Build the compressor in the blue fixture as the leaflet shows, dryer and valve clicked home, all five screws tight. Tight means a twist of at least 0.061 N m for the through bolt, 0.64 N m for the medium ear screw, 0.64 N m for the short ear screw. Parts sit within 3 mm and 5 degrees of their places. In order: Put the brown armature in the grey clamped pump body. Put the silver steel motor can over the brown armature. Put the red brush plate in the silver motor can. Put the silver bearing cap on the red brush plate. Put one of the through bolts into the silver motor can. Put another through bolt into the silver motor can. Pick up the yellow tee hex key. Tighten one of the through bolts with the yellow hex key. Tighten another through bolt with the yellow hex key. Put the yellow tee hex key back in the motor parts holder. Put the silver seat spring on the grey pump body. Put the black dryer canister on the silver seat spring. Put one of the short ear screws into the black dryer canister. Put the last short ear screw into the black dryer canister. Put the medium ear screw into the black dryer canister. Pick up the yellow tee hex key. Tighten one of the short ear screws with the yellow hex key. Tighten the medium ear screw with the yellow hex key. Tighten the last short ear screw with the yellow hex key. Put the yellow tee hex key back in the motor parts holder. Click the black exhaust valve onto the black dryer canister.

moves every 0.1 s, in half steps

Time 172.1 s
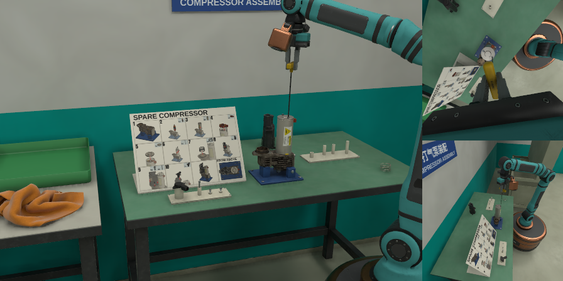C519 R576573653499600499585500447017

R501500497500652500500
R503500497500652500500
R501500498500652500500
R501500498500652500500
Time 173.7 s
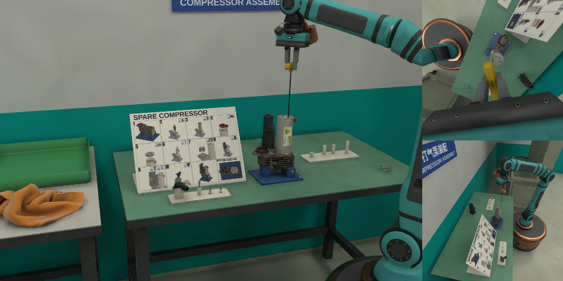C519 R576574653500600500421500561017

R504500499500650500500
R503500500498652499500
R503500499498652499500
R503498499498624499500
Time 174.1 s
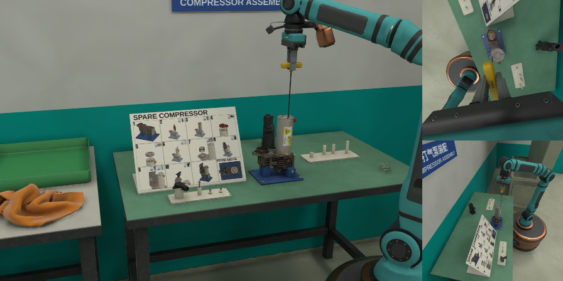C519 R576574653501600500489500599017

R502498498500580500500
R502494498
R502488500
R502486500500476500500
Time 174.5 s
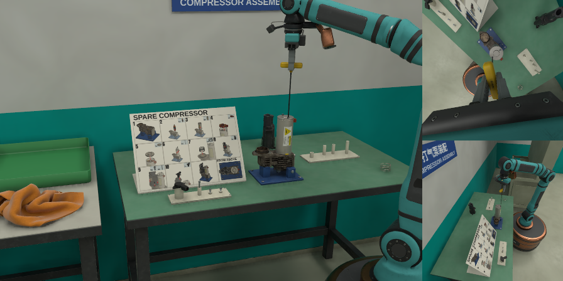C519 R576573653501600499524500597017

R501486498500428500500
R502490498500386500500
R500496498500362500500
R500496498502354500500
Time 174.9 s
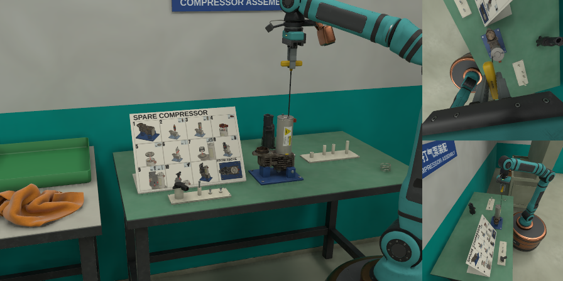C519 R576572653501600499478501597017

R500498498502352500500
R501496498502350501500
R501498498500348500500
R501498499500348500500
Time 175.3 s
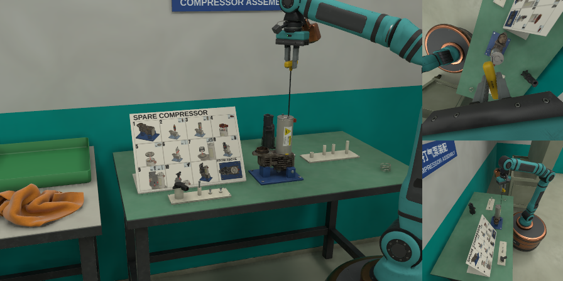C519 R576572653501600500415501552017

R502498496500348500500
R503498497501350502500
R503496495500348502500
R502496496500348502500
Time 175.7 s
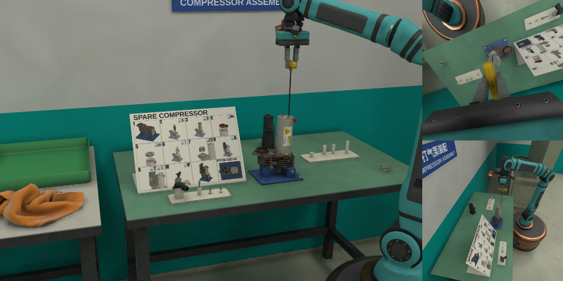C519 R576572653501600501403501474017

R503498497500348500500
R504498497500350500500
R504498498500350500500
R504496499498348501500
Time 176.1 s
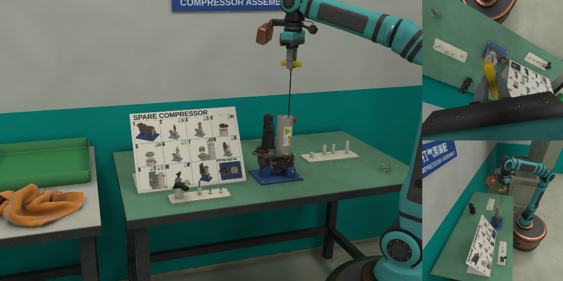C519 R576572652500600501443501418017

R504496498498348501500
R504498499498348501500
R504498498500348500500
R504498498500348500500
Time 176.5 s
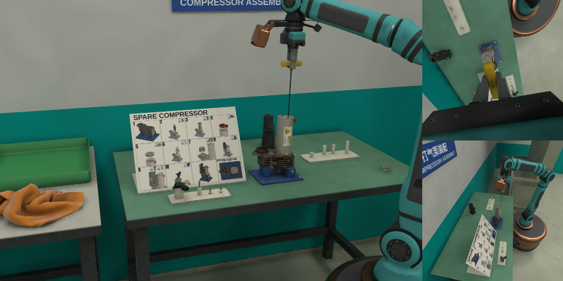C519 R576572652499600500531500405017

R504498499500348500500
R503498499500348500500
R503498500500350500500
R503498500500350500500
